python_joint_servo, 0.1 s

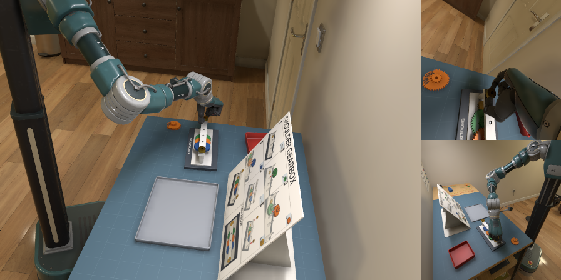R joints 29 50 -55 97 57 -42 -6, 502 -151 62, 0 0 -100, 73 68 0, 8, tips 17 30 106, 19 63 108, 7 44 63, -10 41 57, -21 40 52. Torso joints 827. Base. Camera 85 -1274 801, 30 77 -57, 94 -32 7
arm.servo_j([0.511, 0.874, -0.957, 1.701, 0.986, -0.737, -0.098])
arm.gripper.move(0.008)
arm.move_thumb(0.017, 0.030, 0.106)
arm.move_index(0.019, 0.063, 0.108)
arm.move_middle(0.007, 0.044, 0.063)
arm.move_ring(-0.010, 0.041, 0.057)
arm.move_little(-0.021, 0.040, 0.052)
torso.move(0.827)
base.move(0.000, 0.000, 0.000)

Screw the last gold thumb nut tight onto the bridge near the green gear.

arm.servo_j([0.369, 0.802, -0.829, 1.806, 0.521, -0.891, 0.484])
arm.gripper.move(0.000)
arm.move_thumb(0.018, 0.038, 0.103)
arm.move_index(0.020, 0.054, 0.104)
arm.move_ring(-0.010, 0.042, 0.057)
arm.move_little(-0.021, 0.041, 0.051)
